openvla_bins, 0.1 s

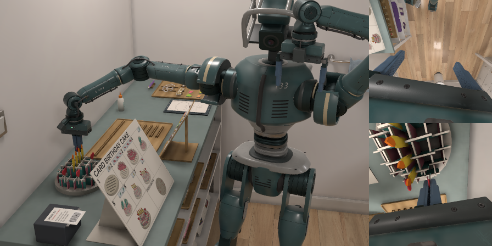R -430 103 1912, 1 91 42, -98 -7 19, 3. L 327 -111 1340, 1 91 42, 89 18 -41, 110. Base. Camera 1001, -1 -91 -42

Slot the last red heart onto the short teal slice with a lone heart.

128 130 129 128 128 128 0 128 128 128 128 128 128 255 128 128 128
